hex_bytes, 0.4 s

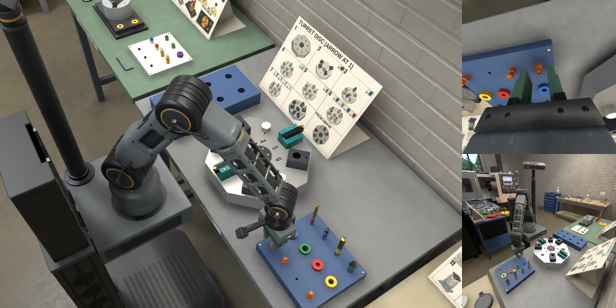R 137 1072 563, 1 100 0, -52 1 86, 30. Base. Camera 1153, 1 78 62, 100 -2 0

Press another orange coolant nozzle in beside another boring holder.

807805951800800800FFD800800800
